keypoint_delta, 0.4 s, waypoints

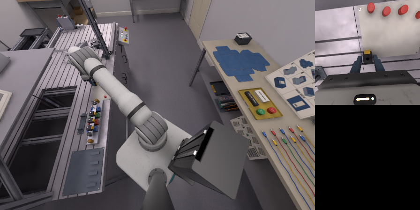R -552 701 612, 0 100 0, 12 0 -99, 35. Base. Camera 734, 0 87 49, 100 0 0

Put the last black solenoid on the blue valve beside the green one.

R500505500 B500500500
